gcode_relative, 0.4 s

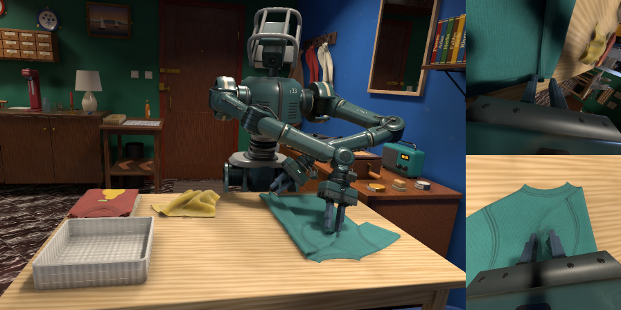R 584 47 835, 47 -27 -84, 0 -95 31, 24. L 276 -28 838, -1 -71 -70, 0 -70 71, 23. Base. Camera 1334 -399 1229, -96 18 -23, 17 98 5

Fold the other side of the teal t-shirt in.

T1 G91 G1 X-0.7 Y28.4 Z1.0 A6.0 B-0.6 C0.2 S23.9
T2 G91 G1 X0.2 Y32.5 Z2.2 A2.4 B0.0 C0.1 S25.7
